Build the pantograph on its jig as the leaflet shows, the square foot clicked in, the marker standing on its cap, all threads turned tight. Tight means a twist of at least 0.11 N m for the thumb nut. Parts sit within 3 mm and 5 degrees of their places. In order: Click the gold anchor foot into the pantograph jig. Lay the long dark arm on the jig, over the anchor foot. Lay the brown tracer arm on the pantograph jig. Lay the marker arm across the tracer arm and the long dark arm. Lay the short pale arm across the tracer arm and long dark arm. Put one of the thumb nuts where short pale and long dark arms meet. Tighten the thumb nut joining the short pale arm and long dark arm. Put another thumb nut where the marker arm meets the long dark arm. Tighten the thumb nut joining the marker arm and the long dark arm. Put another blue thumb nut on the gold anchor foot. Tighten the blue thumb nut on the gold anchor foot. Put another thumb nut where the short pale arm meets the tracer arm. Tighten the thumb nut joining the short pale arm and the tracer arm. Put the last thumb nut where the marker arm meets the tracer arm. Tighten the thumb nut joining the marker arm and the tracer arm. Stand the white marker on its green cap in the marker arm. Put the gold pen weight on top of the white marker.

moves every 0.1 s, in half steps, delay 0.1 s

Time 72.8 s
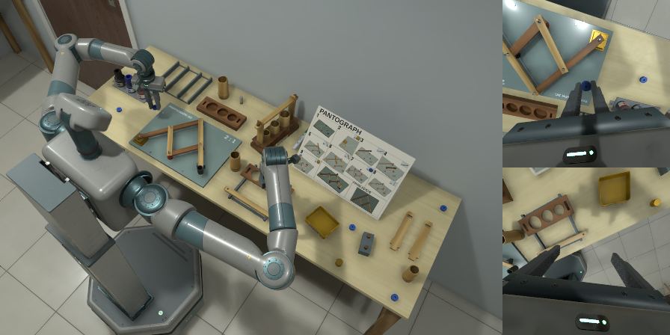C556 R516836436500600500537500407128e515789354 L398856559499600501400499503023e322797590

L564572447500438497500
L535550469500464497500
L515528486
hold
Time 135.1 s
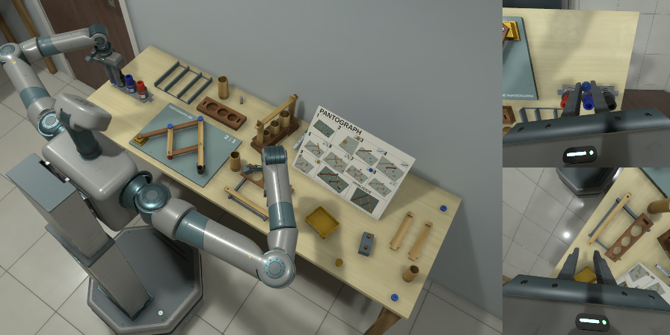C556 R516837437500600500511500599036e516791355 L342851604500600500403500525023e264789569

L437482546500398500500
L440500533503418500500
L456508517502450501500
L475506507502474501500
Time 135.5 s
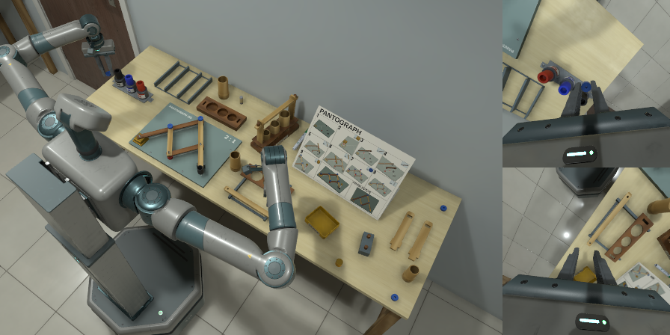C556 R516836437500600500511500599036e516791355 L333849610500600500403500476023e261790566

hold
hold
hold
hold
B500498501
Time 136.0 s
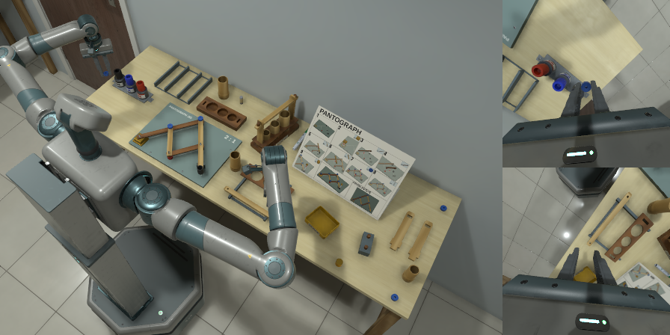C556 R516836437500600500511500599036e516791355 L332849610500600500404500472023e260790565

B500493502
B499485505
B499476508
B499467511
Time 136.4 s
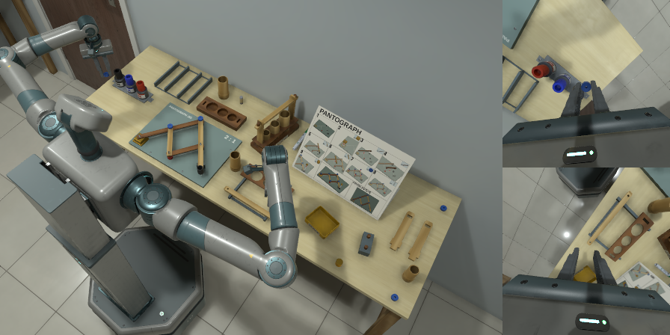C556 R518836437500600500510500600036e521791353 L333850608500600500404500472023e262790560

B499460513
B498453515
B498447517
B498441519
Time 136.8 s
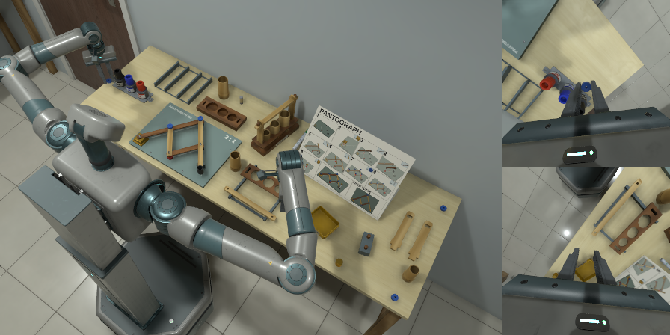C556 R531836431500600500506500600036e538791348 L339850595500600500405500468023e272790544

B498437521
L503496497 B498433523
B498429524
B498426524
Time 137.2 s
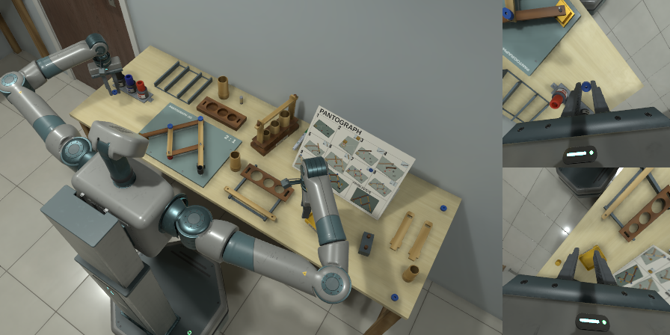C556 R551836424500600500500500600036e564791342 L350850576500600500407500462023e286790520

B498425525
B498425525
B498426525
B498427524
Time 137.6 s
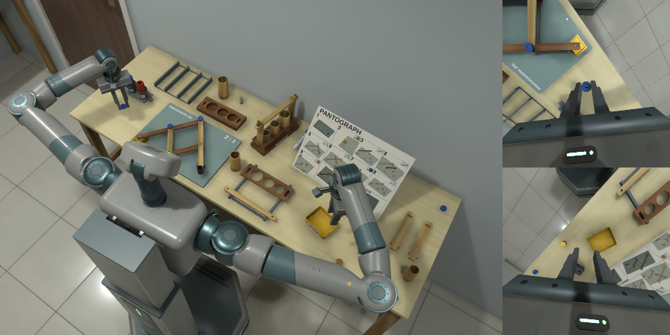C556 R576836418500600500492500600036e594791337 L364849555500600500410500456023e303790495

B498429523
B498433522
B499437521
B499442519
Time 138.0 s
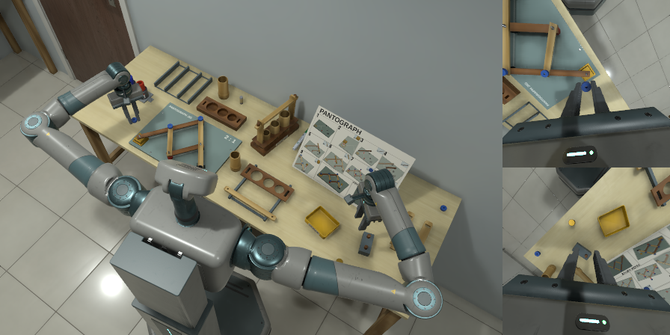C556 R599837413500600500486500599036e622791334 L378849536500600500414500450023e321790473

B498448517
B498455515
B499462513
B499470510
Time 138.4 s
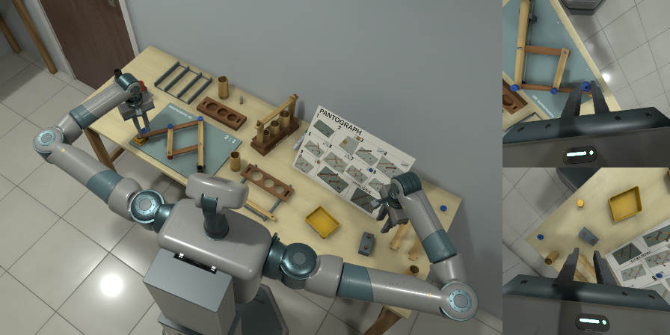C556 R615837411500600500481500598036e641791333 L389849524499600500416500446023e334790459

B499478508
B499486505
hold
hold
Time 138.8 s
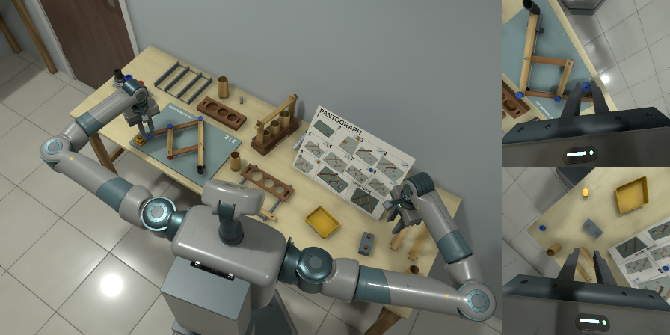C556 R622837411500600500479500598036e647791333 L394849519499600500417500444023e339790454

hold
hold
hold
hold
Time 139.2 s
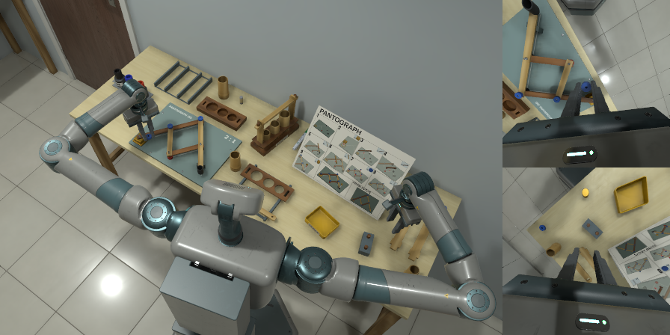C556 R621836411500600500479500598036e647791333 L393850519500600500417500444023e339790454

L488508511500474500500
L475520526500446500500
L459536544500412500500
L450544555502390501500
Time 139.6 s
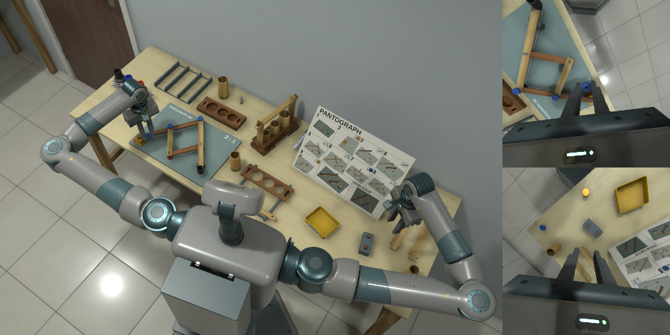C556 R621836411500600500479500598036e647791333 L391851521500600500427500432023e339790455

L445550561503376500500
L444552562503370500500
L442552564503370500500
Re499500504 L445550561502376501500e520502528
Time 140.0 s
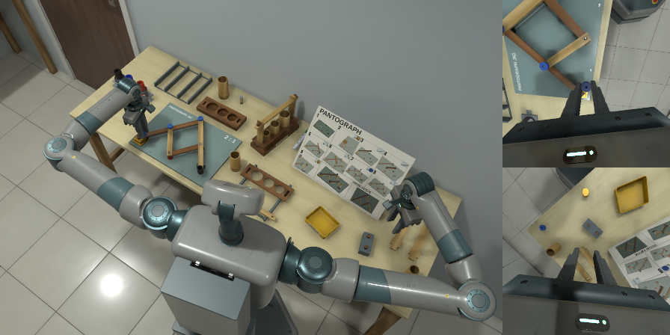C556 R621836411500600500479500598036e647791333 L383859531500600500485500401023e341792458

L455550551502400501500
L467546535502428501500
L481532518502460501500
L492518506
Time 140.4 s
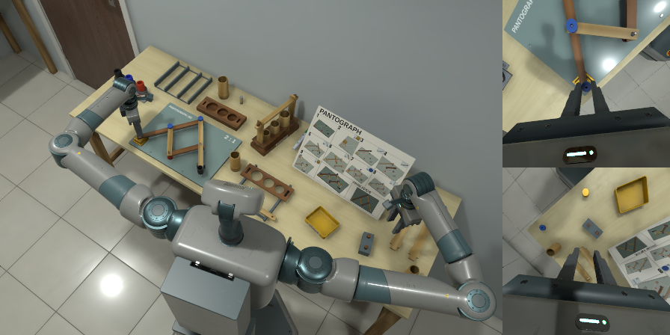C556 R621836411500600500479500598036e647791333 L376867539500600500537500407023e343792461

hold
hold
hold
L497502497
L495506496501500498500
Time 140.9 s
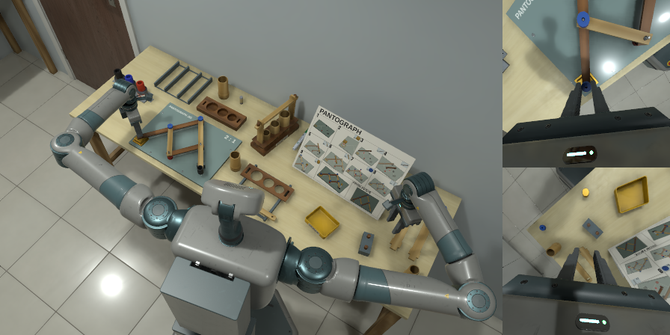C556 R621836411500600500479500598036e647791333 L376869540499600500542500409023e344793461

L495512496
L497514497
L500516497
L498514499
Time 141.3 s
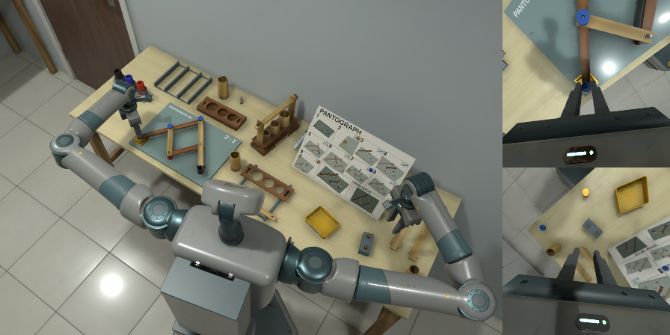C556 R621836411500600500479500598036e647791333 L375871539500600500542500409023e343793461

L500510497
hold
hold
hold
